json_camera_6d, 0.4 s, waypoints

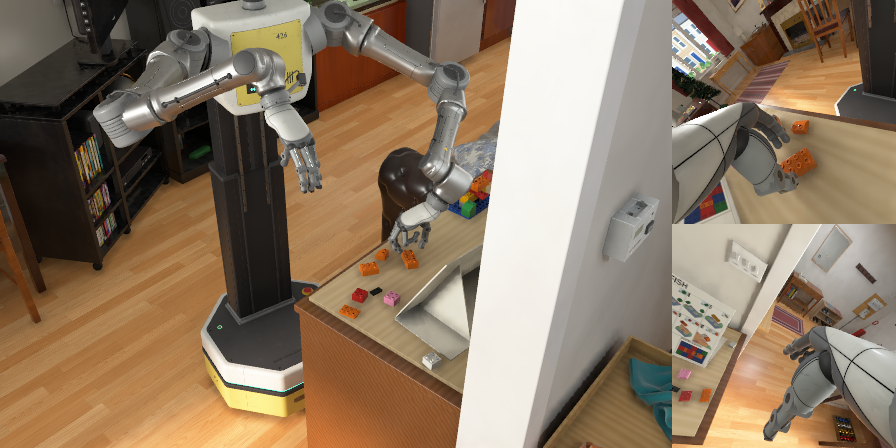R -77 -113 1452, 1 82 57, 53 48 -70, 104, tips 9 -10 133, 25 112 135, 7 113 135, -11 113 131. L 207 60 1877, 1 82 57, 98 -13 16, 47, tips 13 -19 134, 25 -82 135, 7 -82 135, -11 -44 71. Base. Camera 1187, -2 -82 -57
{"right": {"position": [-0.077, -0.113, 1.452], "rotation": [0.848, -0.312, 0.428, 0.529, 0.477, -0.701], "gripper": 0.104, "thumb": [0.009, -0.010, 0.133], "index": [0.025, 0.112, 0.135], "middle": [0.007, 0.113, 0.135], "ring": [-0.011, 0.113, 0.131]}, "left": {"position": [0.207, 0.060, 1.877], "rotation": [-0.209, -0.553, 0.806, 0.978, -0.130, 0.164], "gripper": 0.047, "thumb": [0.013, -0.019, 0.134], "index": [0.025, -0.082, 0.135], "middle": [0.007, -0.082, 0.135], "ring": [-0.011, -0.044, 0.071]}, "base": [0.000, 0.000, 0.000]}

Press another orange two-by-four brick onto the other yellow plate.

{"right": {"position": [-0.076, -0.112, 1.452], "rotation": [0.848, -0.311, 0.429, 0.529, 0.477, -0.702], "gripper": 0.104, "thumb": [0.009, -0.010, 0.133], "index": [0.025, 0.112, 0.135], "middle": [0.007, 0.113, 0.135], "ring": [-0.011, 0.113, 0.131]}, "left": {"position": [0.210, 0.086, 1.896], "rotation": [-0.217, -0.555, 0.803, 0.976, -0.139, 0.167], "gripper": 0.038, "thumb": [0.014, -0.024, 0.134], "index": [0.025, -0.078, 0.135], "middle": [0.007, -0.077, 0.135], "ring": [-0.011, -0.044, 0.071]}, "base": [0.000, 0.000, 0.000]}
